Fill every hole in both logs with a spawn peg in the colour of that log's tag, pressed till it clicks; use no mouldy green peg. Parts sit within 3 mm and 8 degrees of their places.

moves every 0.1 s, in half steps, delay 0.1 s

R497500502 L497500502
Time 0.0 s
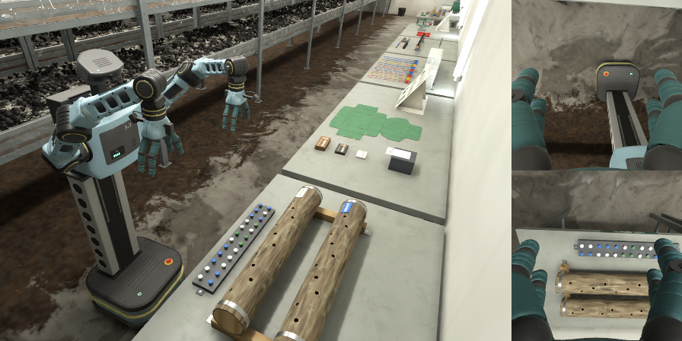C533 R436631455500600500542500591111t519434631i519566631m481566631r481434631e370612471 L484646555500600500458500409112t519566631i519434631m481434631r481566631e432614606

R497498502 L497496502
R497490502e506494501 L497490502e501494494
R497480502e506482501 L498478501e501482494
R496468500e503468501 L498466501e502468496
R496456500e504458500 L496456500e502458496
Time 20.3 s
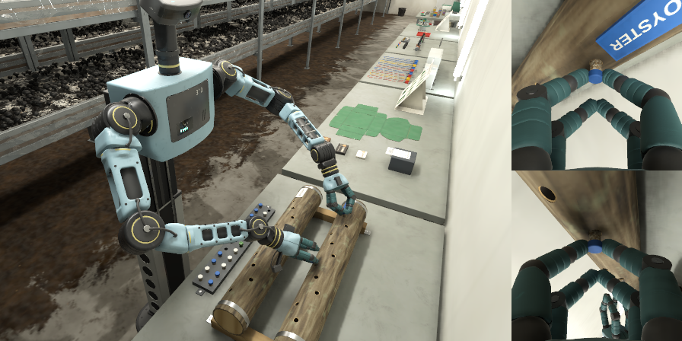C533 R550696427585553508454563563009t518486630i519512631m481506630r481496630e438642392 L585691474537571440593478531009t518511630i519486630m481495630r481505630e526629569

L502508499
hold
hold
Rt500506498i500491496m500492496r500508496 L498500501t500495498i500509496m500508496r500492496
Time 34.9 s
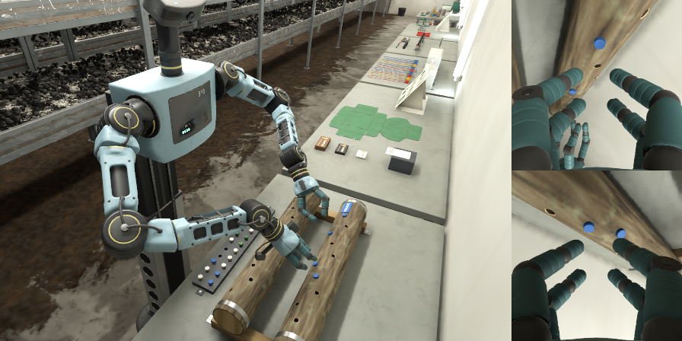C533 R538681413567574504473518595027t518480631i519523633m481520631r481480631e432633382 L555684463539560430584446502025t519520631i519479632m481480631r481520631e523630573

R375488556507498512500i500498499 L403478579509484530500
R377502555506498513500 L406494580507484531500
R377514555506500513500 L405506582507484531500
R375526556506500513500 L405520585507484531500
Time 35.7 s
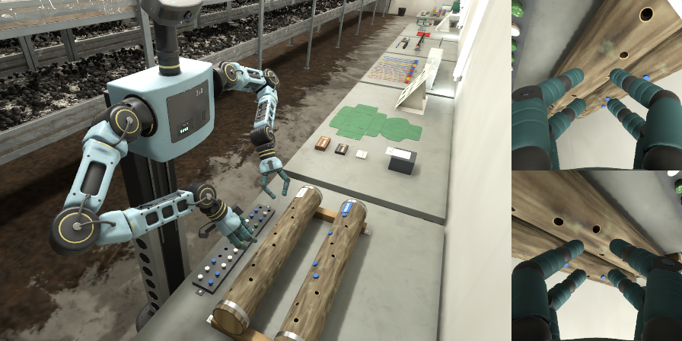C533 R497686432557582510471508595024t518480631i519521631m481520631r481480631e409629378 L524687490529577443596476516025t519520631i519479631m481480631r481520631e513618593

R403588541506498513500 L430586565509484530500
R411598539506498513500 L435594559509484530500
R417606537507500512500 L438600552509484530500
R434596529506500510500 L452592539508486524500
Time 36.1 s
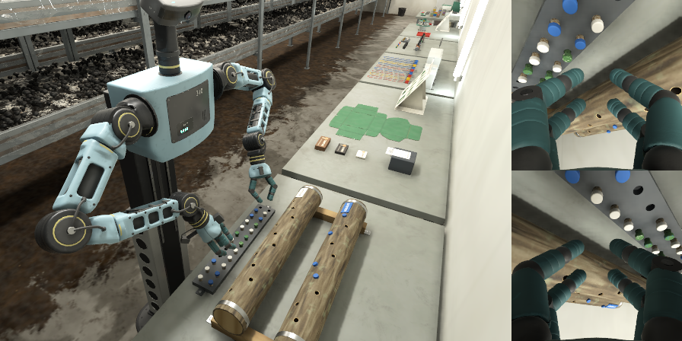C533 R481701439551585513471503596024t518480631i519521631m481520631r481480631e401631380 L513702501520584449597492525025t519520631i519479631m481480631r481520631e510618596

R459574518 L470572523505492516500
R481552507 L487550510
R494538501 L495536503
R498530501 L498530501500500500500
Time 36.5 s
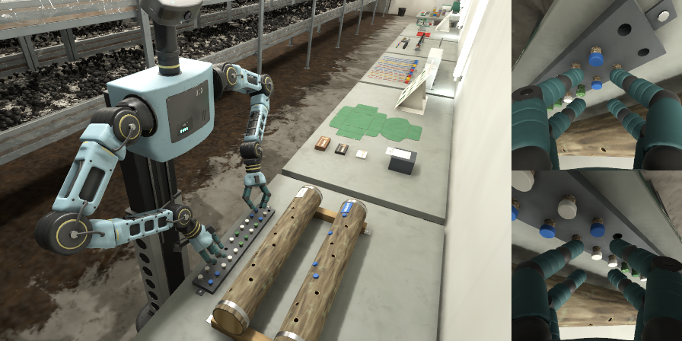C533 R474714442548586515471500596024t518480631i519521631m481520631r481480631e399635383 L508714505515587452596500529025t519520631i519479631m481480631r481520631e508623594

R498526501 L498526501
R498520501 L498520501
R498512501 L498512501
hold
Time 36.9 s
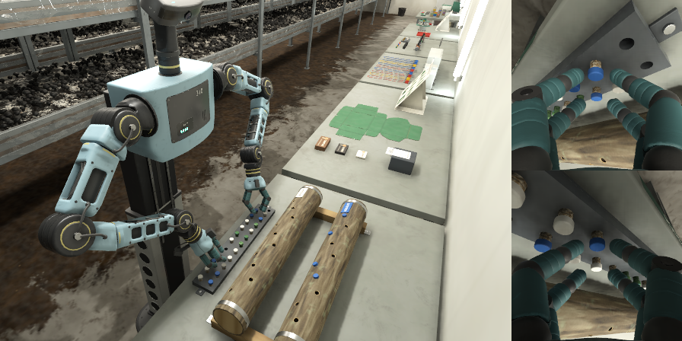C533 R474718442548586515471500596024t518480631i519521631m481520631r481480631e399637385 L508718505515587452596500529025t519520631i519479631m481480631r481520631e507626593

hold
hold
Rt500504500i500495500m500496500r500504500 Lt500495500i500506500m500505500r500495500
hold
Rt500504500i500495500m500496500r500504500 Lt500495500i500506500m500505500r500495500
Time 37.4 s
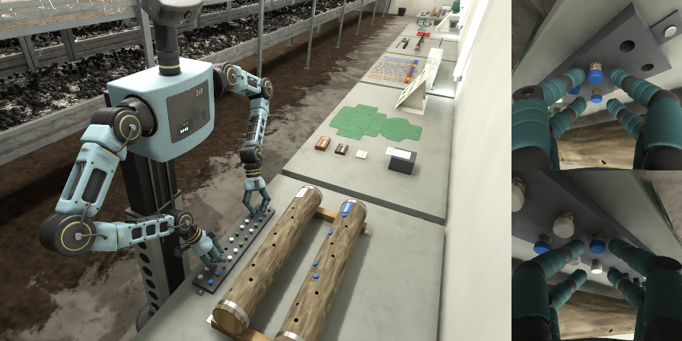C533 R474719442548586515471500596020t518482631i519518631m481519631r481482631e399638385 L508718505515587452596500529020t519518631i519482631m481482631r481518631e507626593

Rt500504500i500495500m500496500r500504500 Lt500495500i500506500m500505500r500495500
Rt500504500i500495500m500496500r500504500 Lt500495500i500506500m500505500r500495500
Rt500504500i500495500m500496500r500504500 Lt500501500i500501500m500505500r500495500
Rt500499500i500500499m500496500r500504500 Lt500501500m500505500r500495500
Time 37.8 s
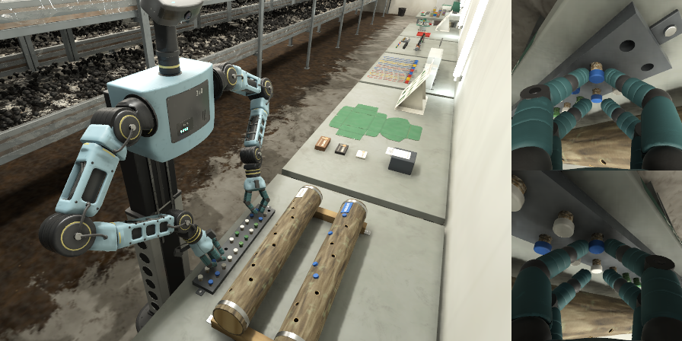C533 R474718442548586515471500596012t518486631i519514632m481514631r481486631e399638385 L508718505515587452596500529012t519514632i519486632m481488631r481512631e507626593

R498500501i500500499m500496500r500504500 Lm500505500r500495500
Rm500496500r500504500 Li500501499m500505500r500495500
Rm500496500r500504500 Lt500498500i500504499m500501500r500499500
Rm500496500r500504500 Lt500495498i500509497m500505497r500495497
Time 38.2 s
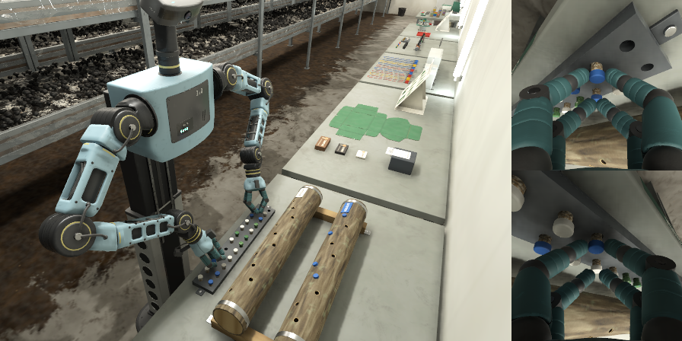C533 R474719442548586515471500596014t518484631i519515631m481509631r481491631e399638385 L508718505515587452596500529014t519515632i519485632m481493631r481507631e507626593

Rm500496500r500504500 Lt500491497i500514495m500510495r500490495
Rt500503500i500496499m500497499r500503499 Lt500490495i500516493m500512493r500487493
Rt500507498i500490497m500492496r500508496 Lt500491496r500488494
Rt500510496i500485494m500487493r500513493
